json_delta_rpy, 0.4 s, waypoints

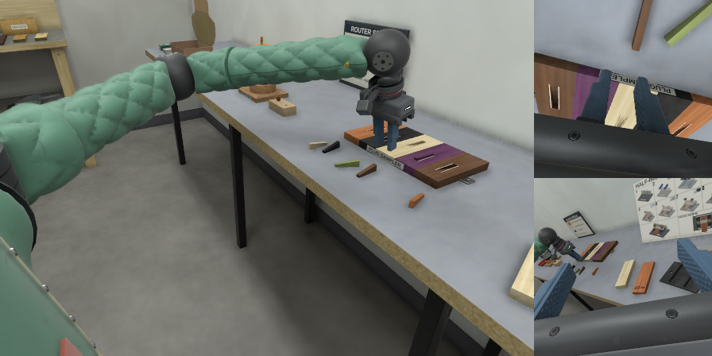R 536 -501 1116, 82 57 -7, 53 -80 -28, 110. L 834 199 898, 23 1 -97, 0 100 1, 26. Base. Camera 203 -282 1245, 46 73 -51, 84 -54 -1

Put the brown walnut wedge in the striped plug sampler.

{"right": {"position": {"x": 1.1, "y": -0.7, "z": -1.1}}, "left": {"position": {"x": -38.1, "y": 11.1, "z": -26.3}, "rotation": {"roll": -0.6, "pitch": -7.6, "yaw": 1.8}}}
